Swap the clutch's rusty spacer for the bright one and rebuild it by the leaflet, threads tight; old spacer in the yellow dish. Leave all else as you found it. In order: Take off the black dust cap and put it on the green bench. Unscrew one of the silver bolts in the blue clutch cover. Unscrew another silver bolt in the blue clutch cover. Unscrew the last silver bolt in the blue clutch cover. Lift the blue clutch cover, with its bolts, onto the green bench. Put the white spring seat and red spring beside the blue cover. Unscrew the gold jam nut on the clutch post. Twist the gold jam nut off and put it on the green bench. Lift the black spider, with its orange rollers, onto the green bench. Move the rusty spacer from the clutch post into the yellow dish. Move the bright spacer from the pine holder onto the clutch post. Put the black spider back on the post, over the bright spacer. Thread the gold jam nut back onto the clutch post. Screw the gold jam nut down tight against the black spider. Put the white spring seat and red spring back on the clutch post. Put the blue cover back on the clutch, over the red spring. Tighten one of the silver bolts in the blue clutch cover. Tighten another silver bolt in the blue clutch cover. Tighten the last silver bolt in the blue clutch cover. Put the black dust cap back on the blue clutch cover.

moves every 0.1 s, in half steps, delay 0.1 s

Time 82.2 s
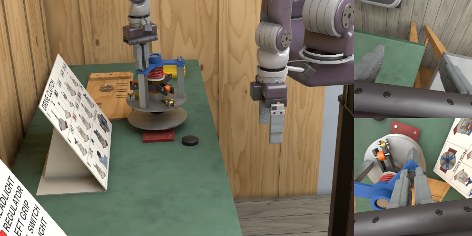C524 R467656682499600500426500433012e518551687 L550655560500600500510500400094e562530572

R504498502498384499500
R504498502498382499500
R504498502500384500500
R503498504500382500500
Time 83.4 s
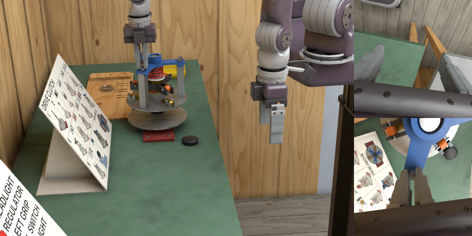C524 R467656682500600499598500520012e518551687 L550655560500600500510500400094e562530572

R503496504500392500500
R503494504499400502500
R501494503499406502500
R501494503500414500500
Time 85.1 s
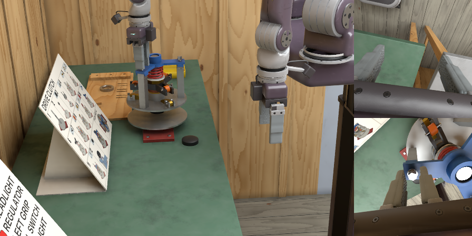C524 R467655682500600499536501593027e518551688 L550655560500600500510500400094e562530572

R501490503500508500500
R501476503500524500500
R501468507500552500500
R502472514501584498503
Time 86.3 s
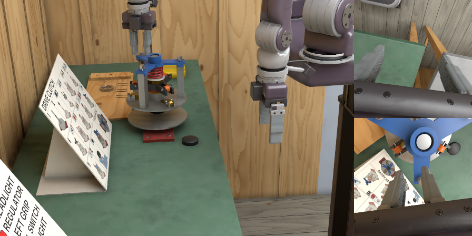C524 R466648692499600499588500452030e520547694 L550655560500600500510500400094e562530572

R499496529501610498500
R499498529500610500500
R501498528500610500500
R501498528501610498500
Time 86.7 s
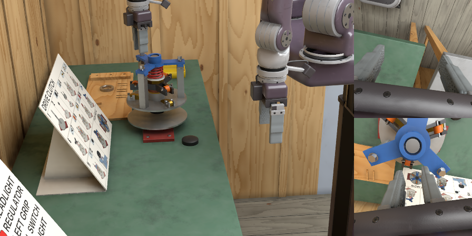C524 R465647698499600499535499406030e520547696 L550655560500600500510500400094e562530572

R501500528501610498500
R500502527500610500500
R500500527502610501500
R499500529500610500500
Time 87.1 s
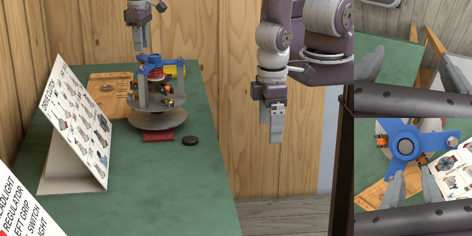C524 R465648704500600499456499410030e520548699 L550655560500600500510500400094e562530572

R499502529500610500500
R500502527500610500500
R500504527500612500500
R501506528501610498500
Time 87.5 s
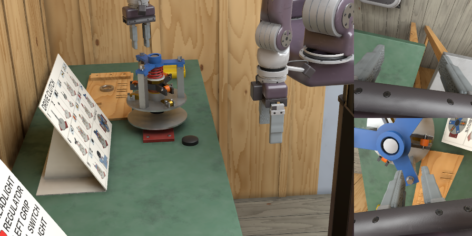C524 R465648709500600499404500471030e519549702 L550655560500600500510500400094e562530572

R500508525501610498500
R499510524502610501500
R501512521502602501500
R502514513502586501500
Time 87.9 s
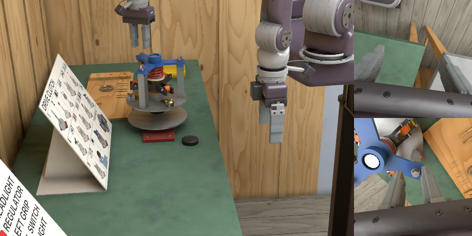C524 R464650715500600499414500551030e518551705 L550655560500600500510500400094e562530572

R501510507500558500500
R503504504500528500500
hold
hold
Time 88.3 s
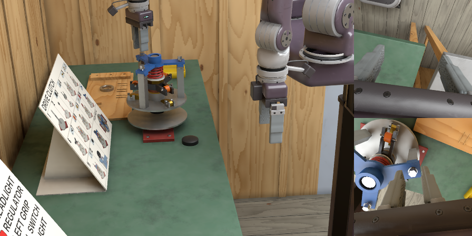C524 R464653717500600499445500583030e517552707 L550655560500600500510500400094e562530572

hold
R503500499500518500494
R504502500500540500500
R504506502500558500500
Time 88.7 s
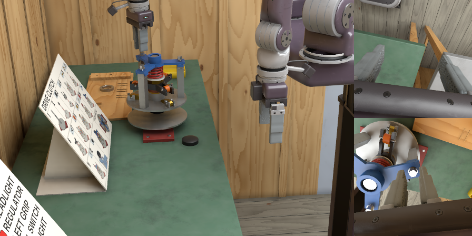C524 R464653717500600500453500588024e517552706 L550655560500600500510500400094e562530572

R505510503500566500500
R504514500500550500500
R504516500502526501500
R502510501
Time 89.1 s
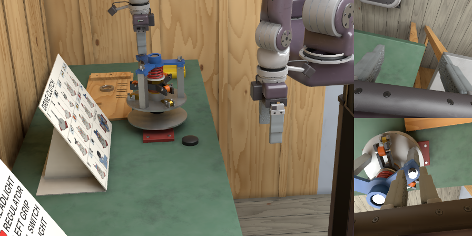C524 R465656717500600500491500600024e517554707 L550655560500600500510500400094e562530572

R502502501500502500476
hold
hold
hold
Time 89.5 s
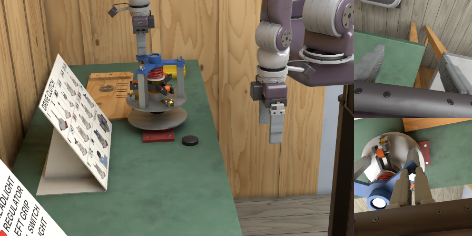C524 R465657717500600500492500600012e516554707 L550655560500600500510500400094e562530572

R502498501500492500500
R502498501500450500500
R502498501500406500500
R502498501500386500500
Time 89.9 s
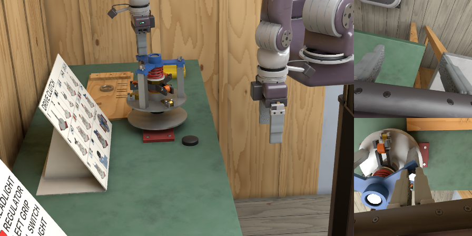C524 R465657717500600500458500591012e516554707 L550655560500600500510500400094e562530572

R502498501500382500500
R502498501500382500500
R502498501498380499500
R502498501498380499500
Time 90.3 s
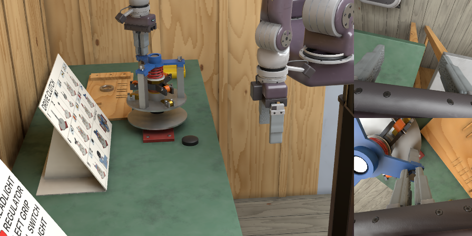C524 R465657717500600500407500537012e516554707 L550655560500600500510500400094e562530572

R503498499498382499500
R503498499499382502500
R504498500499380502500
R504498500498380499500
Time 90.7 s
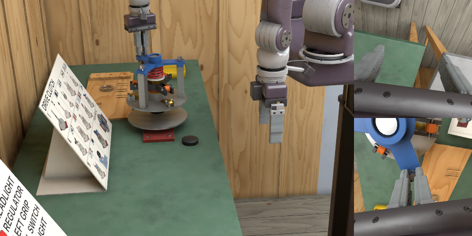C524 R465657717499600500418499442012e517554707 L550655560500600500510500400094e562530572

R503498499498382499500
R503498499500382500500
R503498499500380500500
R504498500500382500500
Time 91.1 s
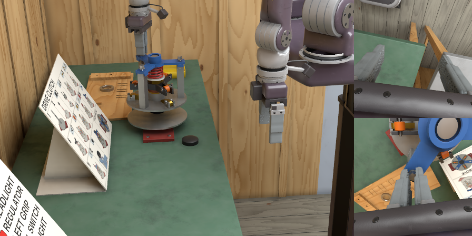C524 R465657717500600500482500402012e517554707 L550655560500600500510500400094e562530572

R504498502500382500500
R502498501500382500500
R502498501500380500500
R502498501500380500500
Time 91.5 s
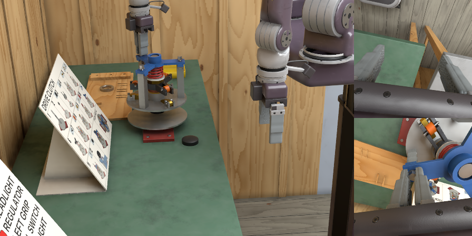C524 R465657717500600500572500431012e516554707 L550655560500600500510500400094e562530572

R502498501500382500500
R502498501498382499500
R502498501498380499500
R502498501499380502500
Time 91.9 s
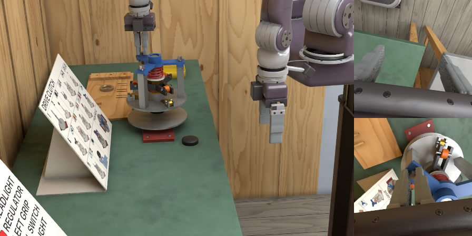C524 R465657717500600500600500500012e516554707 L550655560500600500510500400094e562530572

R502498501499380502500
R502498501499382502500
R502498501499390502500
R502498501500432500500
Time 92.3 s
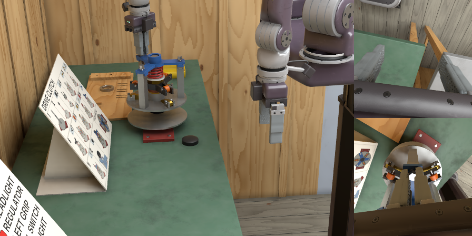C524 R465656717500600500556500583012e517554707 L550655560500600500510500400094e562530572

R502498501500474500500
hold
hold
R502498501500500500511
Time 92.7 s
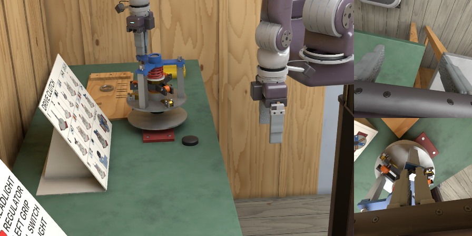C524 R465656717500600500546500589012e517554707 L550655560500600500510500400094e562530572

hold
hold
hold
R503498499500508500500
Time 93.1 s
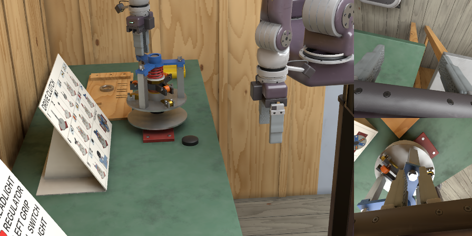C524 R465656717500600500546500589023e517554707 L550655560500600500510500400094e562530572

R503498499500548500500
R502498501500592500500
R502498501500614500500
R502498501500616500500
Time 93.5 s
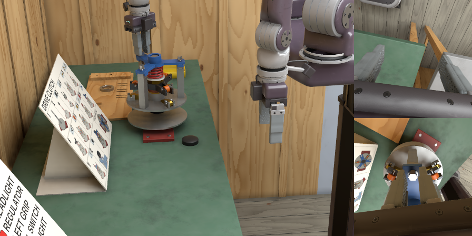C524 R465656717500600500587500550023e517554707 L550655560500600500510500400094e562530572

R502498501502616501500
R503498499502618501500
R503498499500620500500
R503498499500618500500
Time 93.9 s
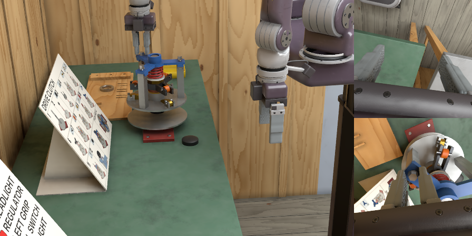C524 R465656717499600500597501477023e517554707 L550655560500600500510500400094e562530572

R502498501501618498500
R502498501500618500500
R502500501500618500500
R503498499500616500500
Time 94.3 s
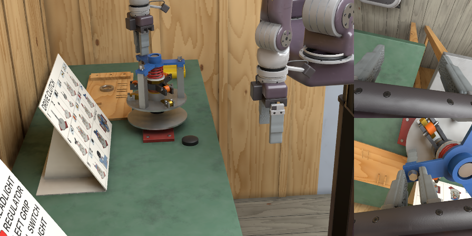C524 R465656717500600500534500406023e517554707 L550655560500600500510500400094e562530572

R503498499500618500500
R502498501500618500500
R502498501500616500500
R502498501500616500500
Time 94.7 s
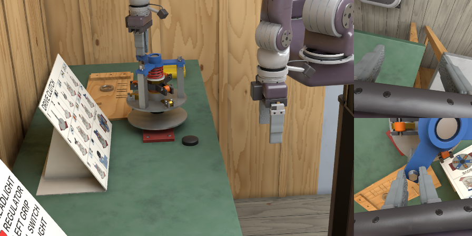C524 R465656717500600500451500413023e517554707 L550655560500600500510500400094e562530572

R503498499500618500500
R503498499500618500500
R503498499500618500500
R502498501500618500500
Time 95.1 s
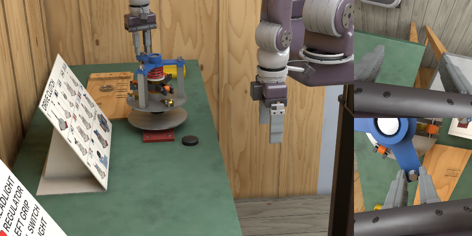C524 R465656717500600500402500482023e517554707 L550655560500600500510500400094e562530572

R502498501500618500500
R500498500502618501500
R500498500502616501500
R503498499500608500500
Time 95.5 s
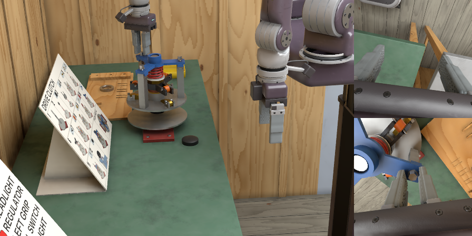C524 R465656717500600500416500555023e517554707 L550655560500600500510500400094e562530572

R503498499500570500500
R502498501500526500477
hold
hold
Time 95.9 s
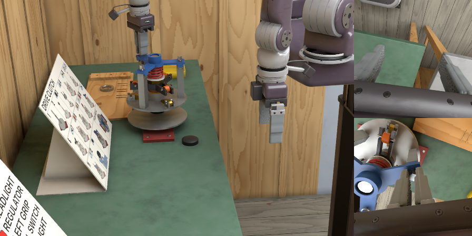C524 R465656717500600500447500585012e517554707 L550655560500600500510500400094e562530572

hold
R502498501500492500500
R502498501500452500500
R502498501500408500500
R502498501500386500500
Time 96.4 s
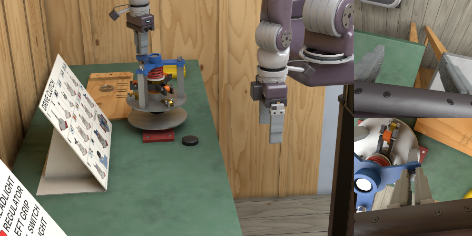C524 R465656717500600500435500576012e517554707 L550655560500600500510500400094e562530572

R502498501499382502500
R502498501499382502500
R502498501500384500500
R502498501500382500500
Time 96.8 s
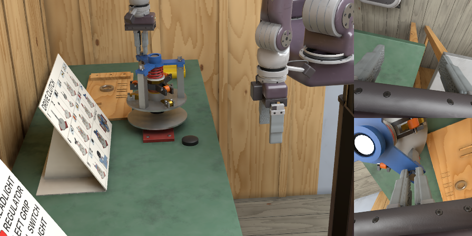C524 R465656717500600500401500490012e517554707 L550655560500600500510500400094e562530572

R502498501500382500500
R502498501500382500500
R502498501500382500500
R502498501498382499500
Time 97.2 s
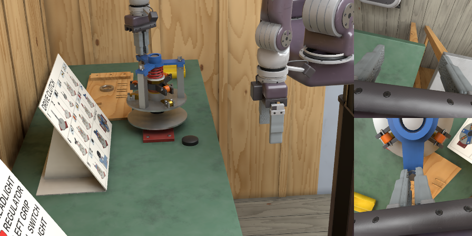C524 R465656717500600500444500417012e517554707 L550655560500600500510500400094e562530572

R502498501498384499500
R502498501500382500500
R502498501499382502500
R502498501499382502500
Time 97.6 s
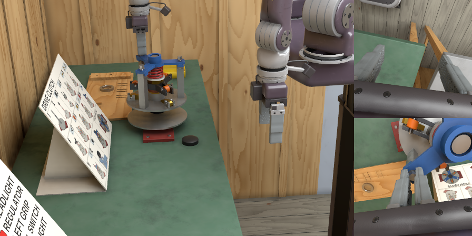C524 R465656717500600500517500401012e517554707 L550655560500600500510500400094e562530572

R502498501499382502500
R502498501500382500500
R502498501500382500500
R503498499500382500500
